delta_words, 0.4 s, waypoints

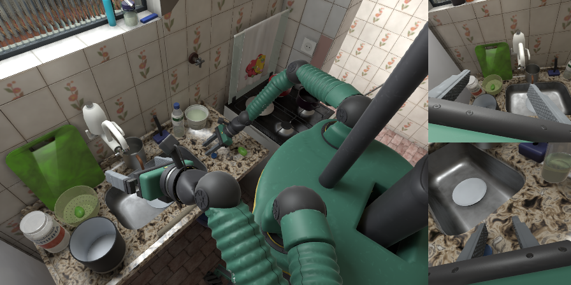R 9 1049 793, -68 71 -17, -24 0 97, 48. L -154 508 322, -68 54 50, 72 37 59, 110. Base. Camera 1906, 4 78 62, 100 -5 0

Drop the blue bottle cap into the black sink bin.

R right 39 up 12 near 22 tipaway 0 L right 0 tipaway 0
